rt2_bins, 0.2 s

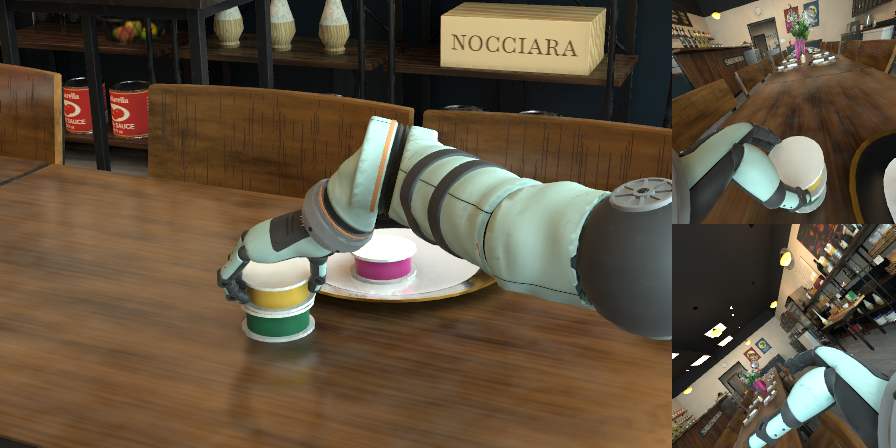R 411 -383 1073, 73 68 8, 67 -73 11, 81, tips 13 -10 103, 18 89 104, 3 90 105. L 765 75 808, 23 -48 -84, -90 -43 0, 53, tips 13 -7 104, 17 -75 105, 3 -72 105. Camera 342 936 1225, 36 -86 -35, -92 -38 -3

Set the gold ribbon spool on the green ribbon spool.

0 128 128 128 128 128 128 0 128 128 128 128 128 128 128 128 128 127 128 128 128 128 128 131 127 138 129 128 121 128 128 125 128
